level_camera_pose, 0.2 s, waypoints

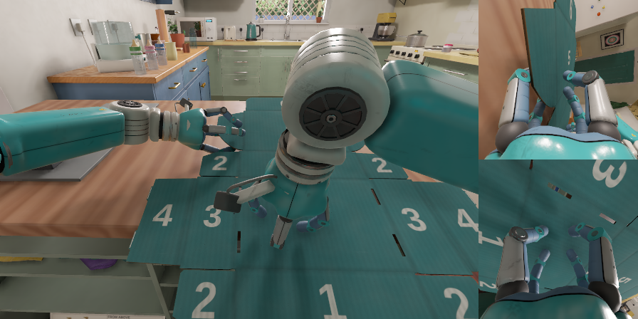R 63 246 233, -3 96 29, 34 -27 90, 45, tips 0 -29 123, 29 0 123, 0 29 123, -30 0 124. L -6 206 447, 93 23 27, 7 -87 49, 27, tips 0 19 123, 26 0 123, 0 -21 124, -21 0 123. Base. Head 0 31. Camera 1111, 0 52 85, 100 0 0
R516561308497596529534473590045t500500500i500500500m500500500r500500500 L498551362593523527507413549027t500500500i500500500m500500500r500500500 B500500500 E500500

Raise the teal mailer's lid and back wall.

R515564314500598518534483592045t500500499 L498548360594523527515406529018t500492500i501500500m500501499r509500500 E500499
